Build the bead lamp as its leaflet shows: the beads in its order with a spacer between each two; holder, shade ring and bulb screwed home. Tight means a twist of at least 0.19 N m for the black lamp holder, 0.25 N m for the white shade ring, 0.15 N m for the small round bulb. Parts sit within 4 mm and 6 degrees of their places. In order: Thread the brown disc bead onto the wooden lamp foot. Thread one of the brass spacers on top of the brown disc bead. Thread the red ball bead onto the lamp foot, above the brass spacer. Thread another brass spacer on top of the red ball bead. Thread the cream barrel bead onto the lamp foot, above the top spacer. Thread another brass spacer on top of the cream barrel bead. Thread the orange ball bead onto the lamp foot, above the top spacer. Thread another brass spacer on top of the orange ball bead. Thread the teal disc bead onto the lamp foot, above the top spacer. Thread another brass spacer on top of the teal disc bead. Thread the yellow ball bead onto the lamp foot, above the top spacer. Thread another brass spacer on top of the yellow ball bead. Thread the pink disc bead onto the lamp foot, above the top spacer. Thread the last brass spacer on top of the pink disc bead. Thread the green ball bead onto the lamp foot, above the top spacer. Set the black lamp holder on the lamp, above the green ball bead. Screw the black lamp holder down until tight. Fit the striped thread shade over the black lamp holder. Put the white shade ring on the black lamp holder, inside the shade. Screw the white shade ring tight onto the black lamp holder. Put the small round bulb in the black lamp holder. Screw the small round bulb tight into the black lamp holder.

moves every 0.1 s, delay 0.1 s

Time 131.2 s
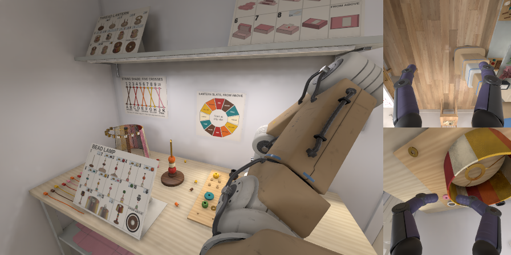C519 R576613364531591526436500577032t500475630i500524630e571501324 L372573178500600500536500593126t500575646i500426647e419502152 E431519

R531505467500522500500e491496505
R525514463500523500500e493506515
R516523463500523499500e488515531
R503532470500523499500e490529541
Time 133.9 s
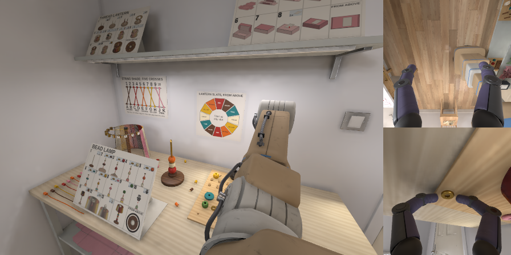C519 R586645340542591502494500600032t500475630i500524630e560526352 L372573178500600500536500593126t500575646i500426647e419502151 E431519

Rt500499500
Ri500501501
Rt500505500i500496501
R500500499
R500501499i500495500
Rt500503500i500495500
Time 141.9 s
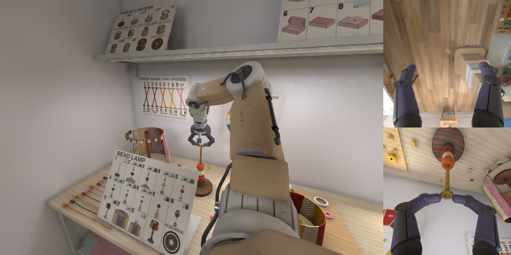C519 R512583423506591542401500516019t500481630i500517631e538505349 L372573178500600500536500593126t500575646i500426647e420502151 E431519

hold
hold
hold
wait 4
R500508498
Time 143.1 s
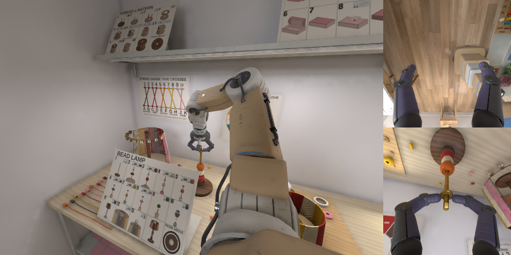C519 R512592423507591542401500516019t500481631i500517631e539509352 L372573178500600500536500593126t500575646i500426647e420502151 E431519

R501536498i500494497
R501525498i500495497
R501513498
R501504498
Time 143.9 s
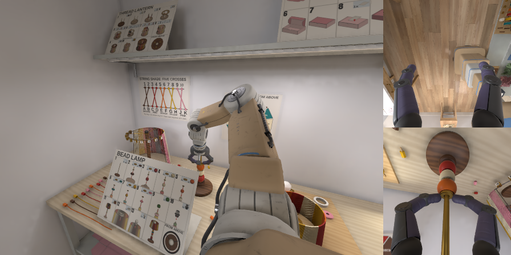C519 R512609422506591542401500516019t500481630i500517630e539518357 L372573178500600500536500593126t500575646i500426647e420502151 E431519

Rt500501499i500499499
Rt500499500i500501500
Rt500496500i500503500
Rt500494501i500506500
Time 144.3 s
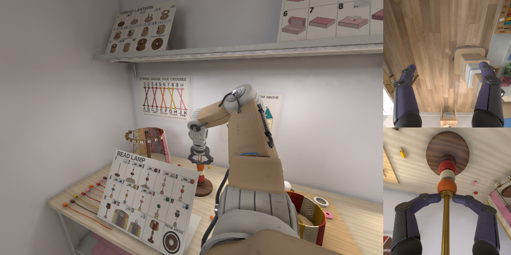C519 R512609422506591542401500516020t500481630i500517630e539518357 L372573178500600500536500593126t500575646i500426647e420502151 E431519

Rt500486502i500516503
Rt500486504i500516504
Rt500490503
hold
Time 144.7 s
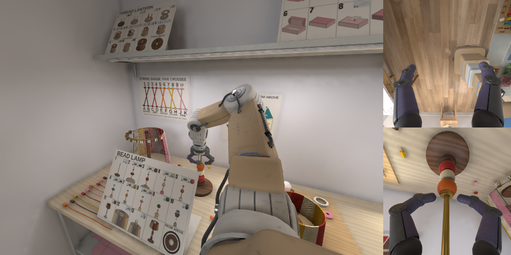C519 R512609422506591542401500516045t500468633i500530633e539518357 L372573178500600500536500593126t500575646i500426647e420502151 E431519

hold
R500497497
R499492491
R500487482
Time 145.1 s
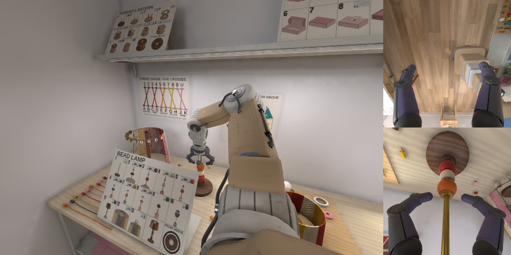C519 R512609422506591542401500516054t500464634i500535635e539518357 L372573178500600500536500593126t500575646i500426647e420502151 E431519

R505484469e510481487
R513484459499501500500
R526491458499502500500
R537502461498502500500
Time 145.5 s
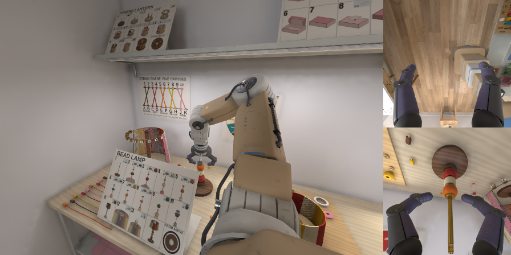C519 R514603411507590542401500516054t500464634i500535635e545511351 L373573178500600500536500593126t500575646i500426647e420502151 E431519

R543512468498503500500
R545519473498503500500
R544524478498503500500
R544528481498503500500
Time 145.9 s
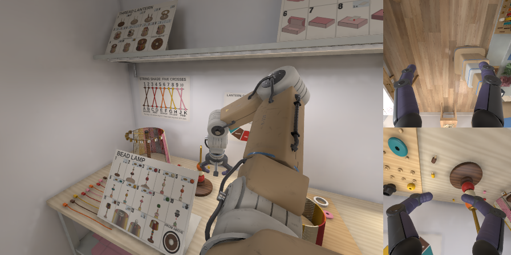C519 R528606399508591541402499520054t500464634i500535635e558508343 L372573178500600500536500593126t500575646i500426647e419502151 E431519

R543530483498503500500e515507495
R542530483498503500500
R541531482498503500500
R538532483499503500500
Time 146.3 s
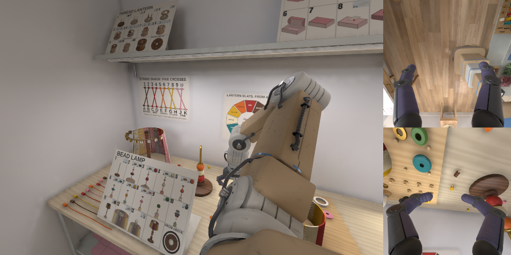C519 R549621390509592537403500524054t500464634i500535635e566511340 L372573178500600500536500593126t500575646i500426647e419502151 E431519

R531530485499502500500
R521526489499502500500
R512519493
R505512497
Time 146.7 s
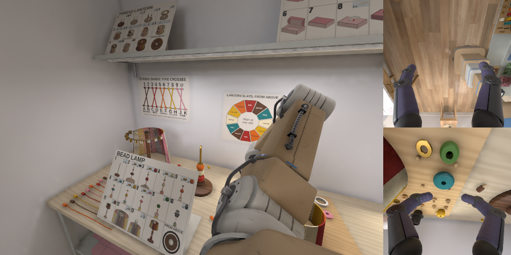C519 R562635385510593535404500528054t500464634i500535635e570518341 L372573178500600500536500593126t500575646i500426647e419502151 E431519

hold
R501500498
hold
hold
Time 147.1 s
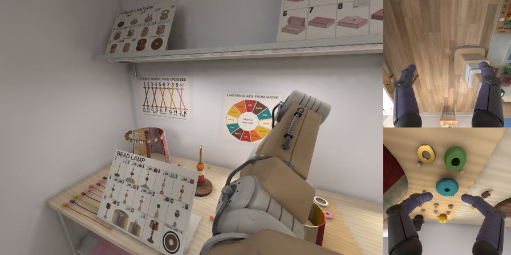C519 R563638384510593535404500528054t500464634i500535635e570521343 L372573178500600500536500593126t500575646i500426647e419502151 E431519

hold
hold
R500499500
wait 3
R501503498
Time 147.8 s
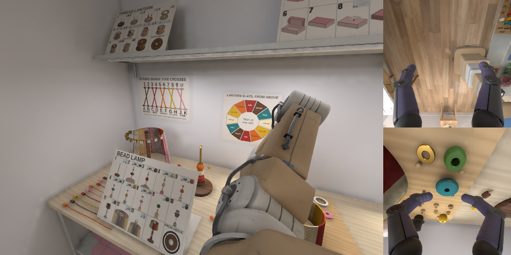C519 R563638384510593535404500528054t500464634i500535635e570521343 L372573178500600500536500593126t500575646i500426647e419502151 E431519

R500508497
R500510498
R500508499
R500505499
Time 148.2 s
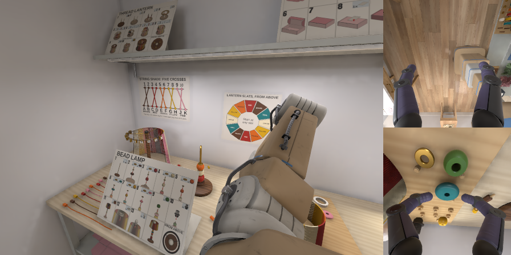C519 R563642384510593535404500528054t500464634i500535635e569523344 L372573178500600500536500593126t500575646i500426647e419502151 E431519

R500503499
hold
hold
hold
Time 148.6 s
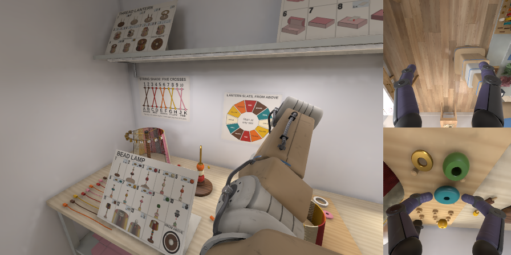C519 R563644384511593535404500528054t500464634i500536634e569525346 L372573178500600500536500593126t500575646i500426647e419502151 E431519

R501501498i500500501
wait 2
R501503499t500503498i500494496
R501505499t500505496
R501505499
Ri500496499
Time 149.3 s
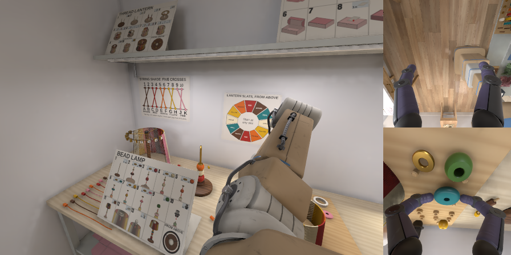C519 R563644384511593535404500528047t500468630i500531631e569525346 L372573178500600500536500593126t500575646i500426647e419502152 E431519

Rt500499503
Rt500502503i500493499
Rt500505502i500490497
Ri500490496
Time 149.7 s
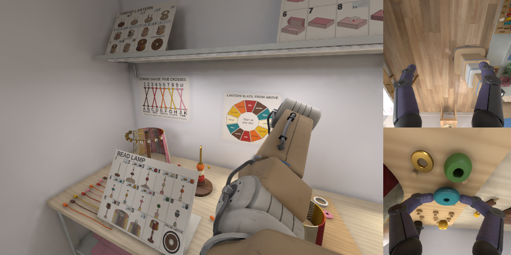C519 R564645384511593535404500529045t500468631i500529630e569526346 L372573178500600500536500593126t500575646i500426647e419502152 E431519

R499501499t500506498i500489496
R499497499i500489497
R499490500
R497476502500499501500t500507497
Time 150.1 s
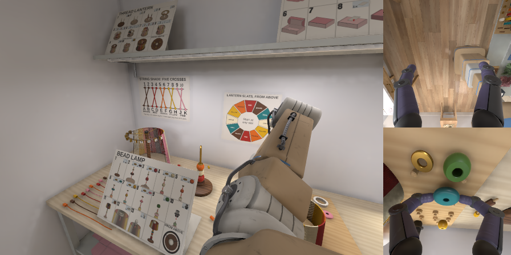C519 R563644384511593535404500528043t500468631i500528630e569525346 L372573178500600500536500593126t500575646i500426647e419502151 E431519

R493463505500497500500
R487457509500495500500
R483454513500494500500
R481454515500493500500
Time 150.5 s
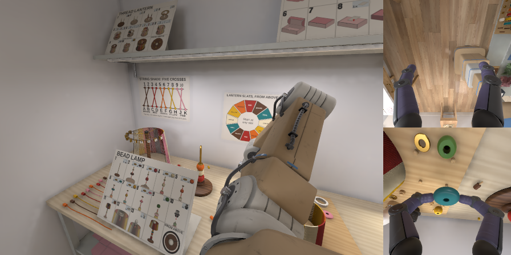C519 R560631387509593536403500524043t500468631i500528630e569516340 L372573178500600500536500593126t500575646i500426647e419502151 E431519

R481455516500493501500
R480455516500493501500
R479454516500492500500
R480455516500491500500
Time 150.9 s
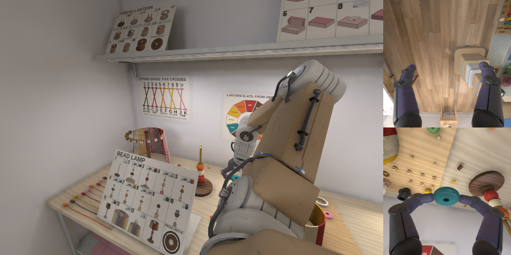C519 R551612394505593536401500514043t500468631i500528630e566505335 L372573178500600500536500593126t500575646i500426647e419502151 E431519

R479454516500490500500
R478456516500489500500e497493495
R477457517500489501500e503503500
R475459519500489501500e501507507
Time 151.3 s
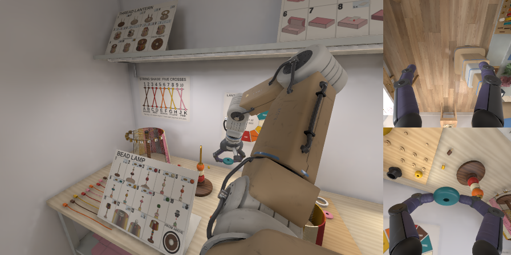C519 R542593401501593537400501499043t500468631i500528630e562499331 L372573178500600500536500593126t500575646i500426647e419502151 E431519

R473463520500488500500e493506514
R469468522500488500500e482502518
R466473524500487500500e472498519
R464483526501487500500e467499520
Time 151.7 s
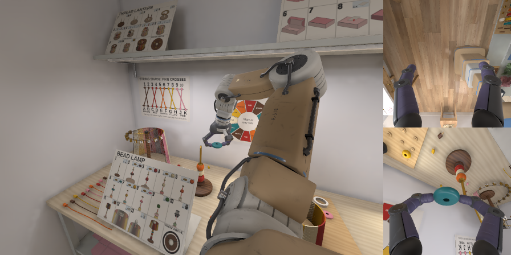C519 R527576411493593535402500479043t500468631i500528630e559501336 L372573178500600500536500593126t500575646i500426647e419502151 E431519

R466495525501488501500
R473505520501492501500
R482510514501496500500
R490510507501498500500
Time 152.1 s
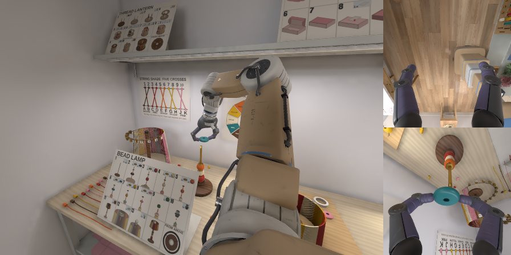C519 R514575421487593534406500465043t500468631i500528630e546502344 L372573178500600500536500593126t500575646i500426647e420502151 E431519

R496507502
R499503499
hold
hold
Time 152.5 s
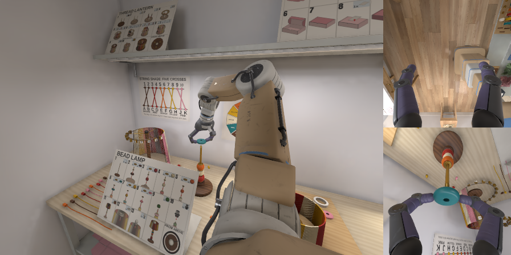C519 R511578423487593534407500464043t500468631i500528630e544504347 L372573178500600500536500593126t500575646i500426647e420502151 E431519

hold
R501500499
R501502499
R501503499
R500503498i500490497
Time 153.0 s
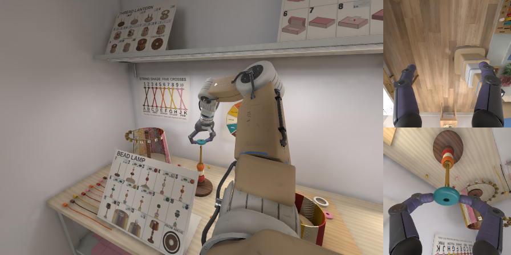C519 R511579423487593534407500464043t500468631i500528630e544505347 L372573178500600500536500593126t500575646i500426647e420502151 E431519

R500504498
R501504498
R501504498
R501503499
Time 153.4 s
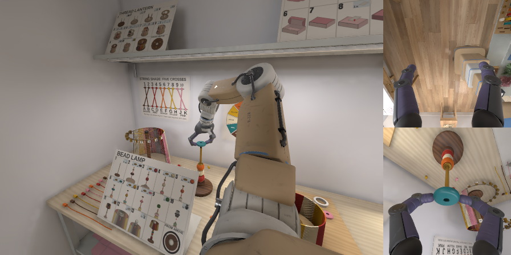C519 R511582423487593534407500464043t500468631i500528630e545506348 L372573178500600500536500593126t500575646i500426647e420502151 E431519

R501503499
R501504498
R501504498
hold
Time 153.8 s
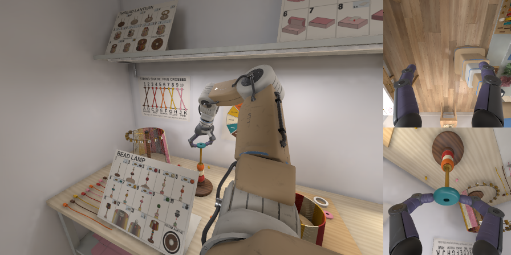C519 R511584423487593534407500464043t500469631i500528630e545507349 L372573178500600500536500593126t500575646i500426647e420502151 E431519

hold
hold
R500508499
R500519499
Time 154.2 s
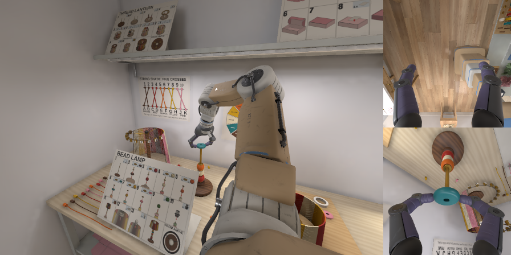C519 R511584423487593534407500464043t500469630i500528630e545507349 L372573178500600500536500593126t500575646i500426647e420502151 E431519

R501529499
R501534499
R501536499
R500534499
